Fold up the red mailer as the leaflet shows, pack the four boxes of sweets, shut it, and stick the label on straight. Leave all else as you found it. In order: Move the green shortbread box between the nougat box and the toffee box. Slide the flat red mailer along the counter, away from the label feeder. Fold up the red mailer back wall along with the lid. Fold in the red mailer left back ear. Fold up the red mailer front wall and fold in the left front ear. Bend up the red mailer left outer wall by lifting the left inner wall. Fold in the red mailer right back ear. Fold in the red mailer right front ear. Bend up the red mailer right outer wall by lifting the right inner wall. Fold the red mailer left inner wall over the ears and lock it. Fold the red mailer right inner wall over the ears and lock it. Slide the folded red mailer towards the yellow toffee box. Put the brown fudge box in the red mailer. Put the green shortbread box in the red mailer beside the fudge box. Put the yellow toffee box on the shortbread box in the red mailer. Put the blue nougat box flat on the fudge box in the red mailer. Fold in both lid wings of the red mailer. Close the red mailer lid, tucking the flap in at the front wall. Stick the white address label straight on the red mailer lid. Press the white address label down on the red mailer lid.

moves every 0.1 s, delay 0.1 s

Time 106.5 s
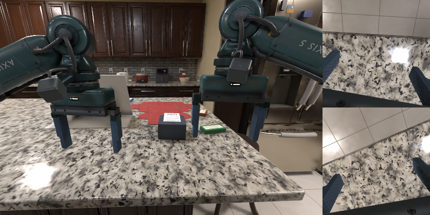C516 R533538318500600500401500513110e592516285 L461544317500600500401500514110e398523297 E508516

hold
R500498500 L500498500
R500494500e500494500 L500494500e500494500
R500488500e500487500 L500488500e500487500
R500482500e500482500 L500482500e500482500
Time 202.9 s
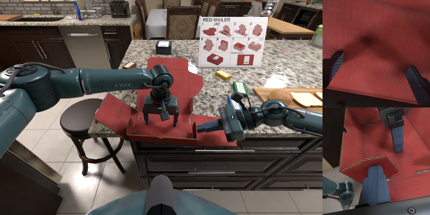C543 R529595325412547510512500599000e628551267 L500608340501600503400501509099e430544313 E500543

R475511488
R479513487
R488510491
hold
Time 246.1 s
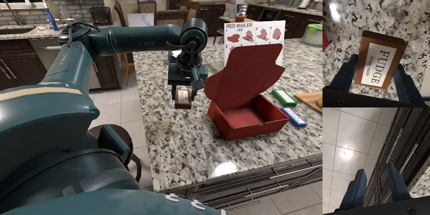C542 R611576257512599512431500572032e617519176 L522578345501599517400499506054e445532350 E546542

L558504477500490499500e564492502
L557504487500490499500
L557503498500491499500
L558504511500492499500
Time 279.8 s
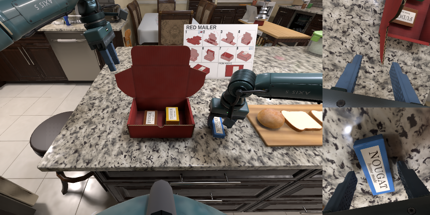C542 R556606341503599517401500516064e613531288 L459556366521598499500499400044e412522304 E500542

R500499500
R500499500500500500460
R500500500500500500460
R500500500500500500460
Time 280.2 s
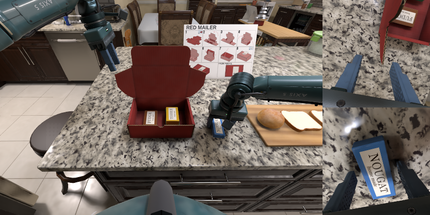C542 R556608341503599517401500516062e613531289 L459556366521598499500499400044e412522304 E500542

R500500500500500500460
R500500500500500500460
R500500500500500500490
R500500500500500500490
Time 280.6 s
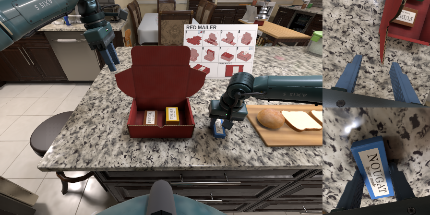C542 R556608341503599517401500516039e613531289 L459556366521598499500499400044e412522304 E500542

R500500500500500500490
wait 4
R499483500
R494467500
R479467502500498500500
R461475504500497500500
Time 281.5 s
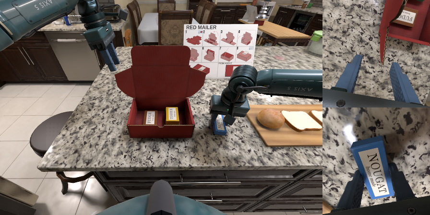C542 R555601341503598517401500516039e613529288 L459556366521598499500499400044e412522304 E500542

R447481506500497500500
R440484506500496500500e457487529
R438486506500495500500e452488527
R436486507501495501500e449491524
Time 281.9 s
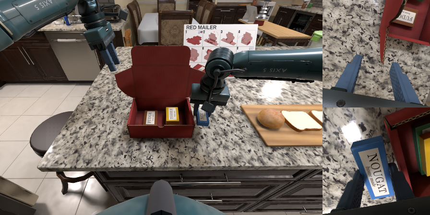C542 R534592343503599517401501511039e599524299 L459556366521598499500499400044e412522304 E500542

R436486506501496501500
R436486506500496501500
R439488506500495501500
R444493506500495501500
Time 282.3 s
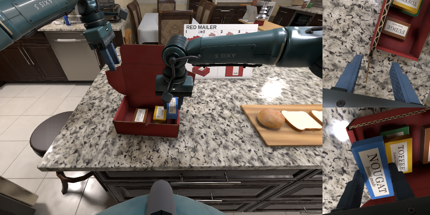C542 R506585345501599517400501504039e575520308 L459556366521598499500499400044e412522304 E500542

R462510507
R482527507
R496535507
R500533506
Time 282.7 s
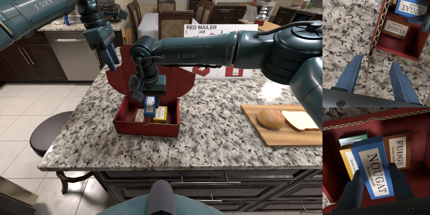C542 R489591348500599517400500500039e558527312 L459556366521598499500499400044e412522304 E500542

R501526503
R501520501
R501521501
hold
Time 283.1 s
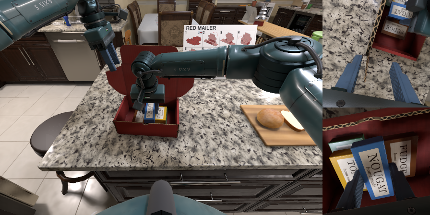C541 R488597350500598518400500500039e557529313 L459556366521598500500500400044e412522305 E500542

hold
hold
R502520500498500501516
hold
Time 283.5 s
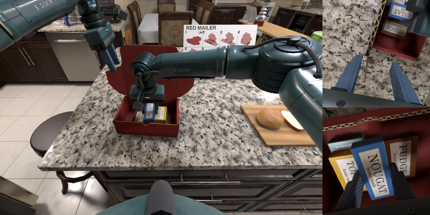C542 R488597350501598519400501500040e557529313 L459556366521598500500500400044e412522305 E500542

hold
R506517501499500500500
R506514500
R506500497
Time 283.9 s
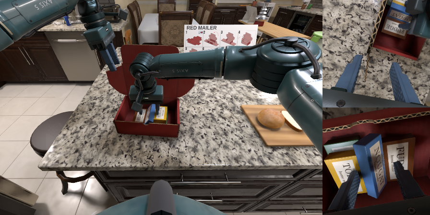C542 R487597350501598519400501500054e556529313 L459556366521598500500500400044e412522305 E500542

R507483493
R505463491e514476495
R508453489500502502500 L500499499
R523457492498515505500
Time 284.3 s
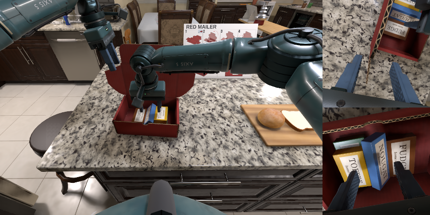C542 R489590347500598518400500500055e559524311 L459556366521598499500499400044e412522304 E500542

R541465498495529509496
R551468501494536511500
R554469502493538510494
R555470502492538509500
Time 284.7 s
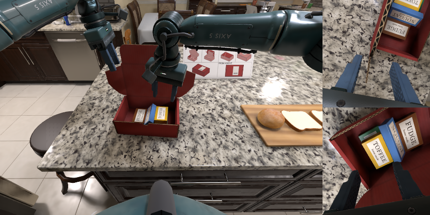C542 R507571345494599513410489543049e582516304 L459556366521598499500499400044e412522304 E500542

R554470503492537508500e542491478
R552472504491537507500e535491478
R548475506491536507497
R539481515491534506500
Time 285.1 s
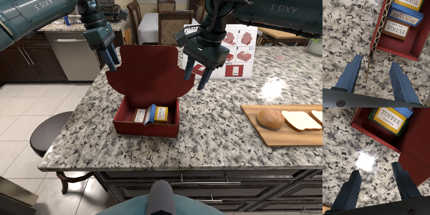C542 R528560347487599506444487582049e595513297 L459556366521598499500499400044e412522304 E500542

R529488527491530505500
R514501541491526504500
R501510548493522503500
R497509533496513501500
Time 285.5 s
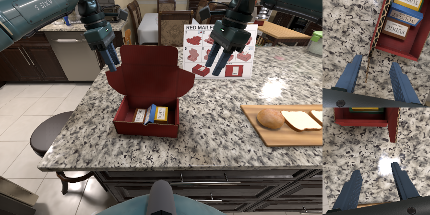C542 R541555358480598500488497599046e595514298 L459556366521598499500499400044e412522304 E500542

hold
hold
hold
L498500486
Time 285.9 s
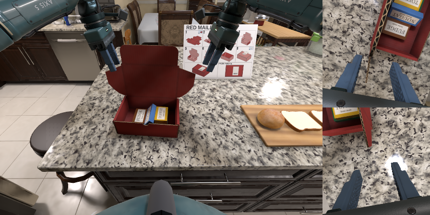C542 R540557366479598499500501600046e588516302 L459556366521598499500499400044e412522304 E500542

L497501472500500500509
L500504471500501497500
L508511478500502494518
R500501501 L514518486500502491500
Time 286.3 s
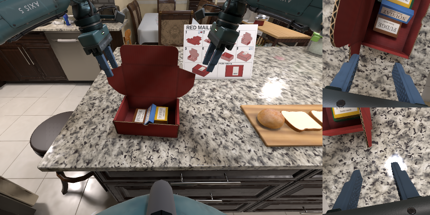C542 R540557366479598499500501600046e588516302 L459557357522597500500500400053e404523300 E500542

L518521490501503489517
L520523491501504489500
L520523492501504489517
L520523493501503489500e492516496
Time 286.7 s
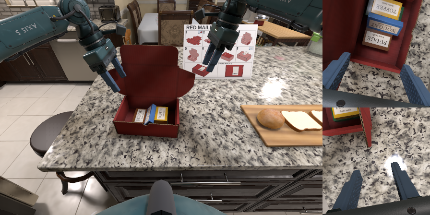C542 R540557366479598499500501600046e588516302 L467566352536593500495501400079e398531298 E500542

L519524493501503490514
L519528496501502491500
L519531499500501492509
L519534501500501493500
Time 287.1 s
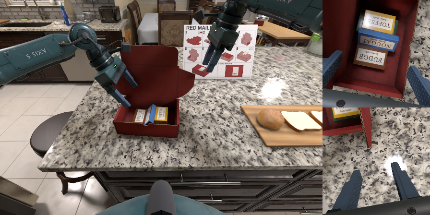C542 R540557366479598499500501600046e588516302 L475577349550587499492504400102e396539297 E500542

L517533503500500494500
L510521502
L503507500500500499500
hold
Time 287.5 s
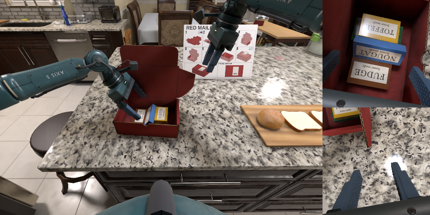C542 R540557366479598499500501600046e588516302 L482590350557582498492504400110e398547298 E500542

hold
L504508499500500499500
L509515497
L511517496500500499500
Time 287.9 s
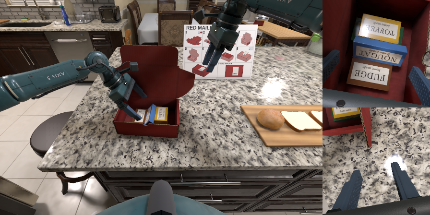C542 R540557366479598499500501600046e588516302 L483591350558582499492504400110e398548298 E500542

L510515497
L509514498
L509512500
L509512500
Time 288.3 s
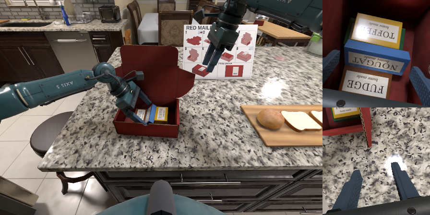C542 R540557366479598499500501600046e588516302 L488598348559581499492504400110e401552299 E500542

L508511500
L505507500
hold
hold
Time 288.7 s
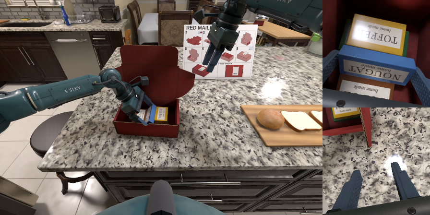C542 R540557366479598499500501600046e588516302 L490602348559581499492504400110e402553300 E500542

L499500500500500500460
L500500500500500500460
L500500500500500500460
L500500500500500500460
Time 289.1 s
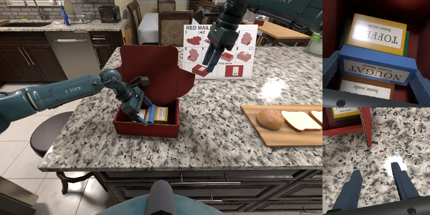C542 R540557366479598499500501600046e588516302 L490602348559581499492504400100e402553300 E500542

L500500500500500500490
L500499500500500500490
L500499500500500500490
hold
L500500500
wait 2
L498492500500500504500
L495486501501500510500
L493488501502500516500e511474510
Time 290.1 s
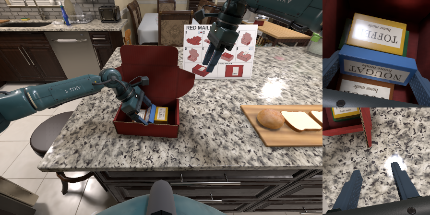C542 R540557366479598499500501600046e588516302 L490601348557582499492504400100e402552300 E500542

L492495501502499520500
L491498501502499522500
L491499501501499523500
L490500501502498524500
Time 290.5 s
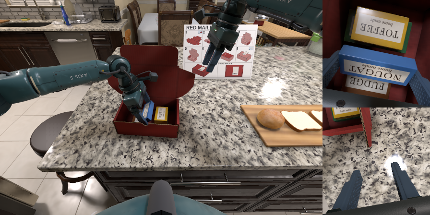C542 R540557366479598499500501600046e588516302 L487598349532595502491505400100e408541305 E500542

L490500501503498525500
L490500501502499525500
L490500501502499523500
L491502501502499518500
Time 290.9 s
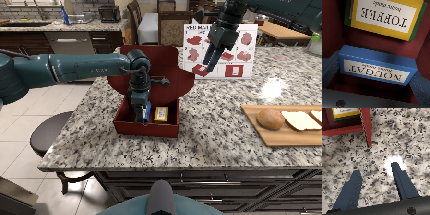C542 R540557366479598499500501600046e588516302 L482598349495600505492504400100e421534309 E500542

L492505501501500513500
L494509500501500510500
L495510500501500507500
L497506500500500504500
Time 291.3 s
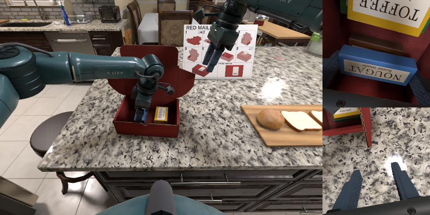C542 R540557366479598499500501600046e588516302 L479601349472596507491504400100e429532311 E500542

L499502500500500501500
hold
L500500500
L500500500500500500514
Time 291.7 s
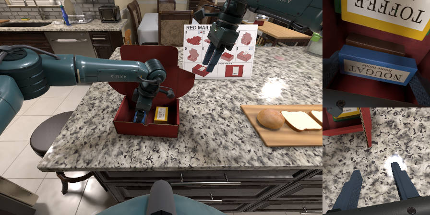C542 R540557366479598499500501600046e588516302 L478602349469595507491504400100e431533311 E500542

L500500500500500500509
hold
hold
L501498500
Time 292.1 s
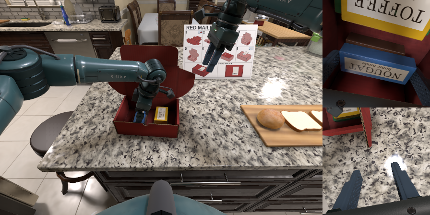C542 R540557366479598499500501600046e588516302 L478602349469595507491504400109e431533311 E500542

L504487499
L508475498500500500496
L509468496499500498500
L507465496499500495485
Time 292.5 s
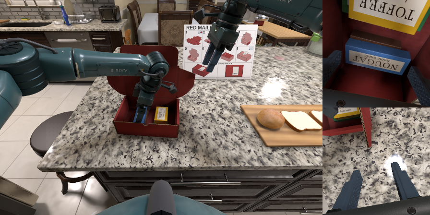C542 R540557366479598499500501600046e588516302 L480595349470595507491504400105e431530311 E500542

L501462495499500490500
L494459495498500485479
L482458500498500484500
R498500500500501500500 L471460505497500486479e461489483
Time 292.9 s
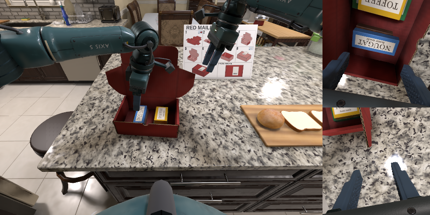C542 R540557366479598499500501600046e588516302 L479577347487599505492504400077e424523309 E500542

R490500499500503500500 L464462507496500487500e463492482
R481499498500504500500 L462463510497500487483e467496483
R476499497500505500500 L463467515497500488500e477497487
R478500497500506500500 L466473521497500489495
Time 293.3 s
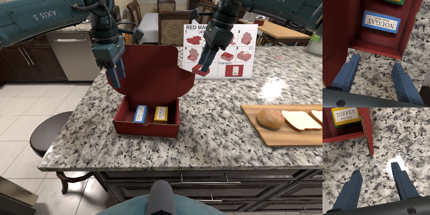C542 R533556366479598500505501600046e586515303 L462559352509600500492501400049e406519300 E500542

R487501498 L471483530498500492500
L476494538499500495500
L483503538499500497500
L489508533500500498500
